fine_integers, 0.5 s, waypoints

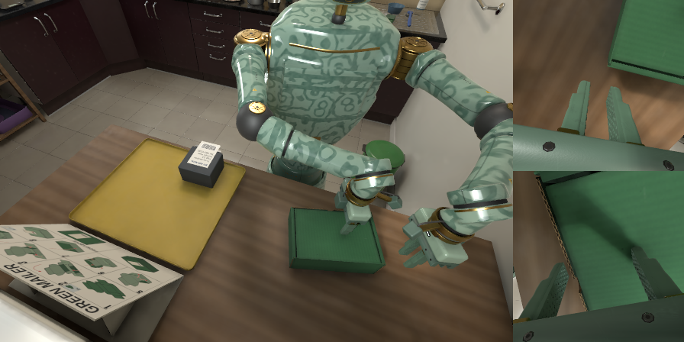R 497 56 89, -4 -1 -100, 100 1 -4, 71. L 623 169 148, 9 -12 -99, -100 -1 -9, 20. Base. Camera 850 -179 702, -64 -3 -77, -7 100 2
49658,5574,8892,-21966,-22162,527,7072,62297,16916,14805,22100,-21939,2343,2008,0,0,0

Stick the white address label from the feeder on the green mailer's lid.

49116,1729,14492,-21912,-22155,613,7045,62696,16943,14805,22095,-21936,2331,2008,17,6,3
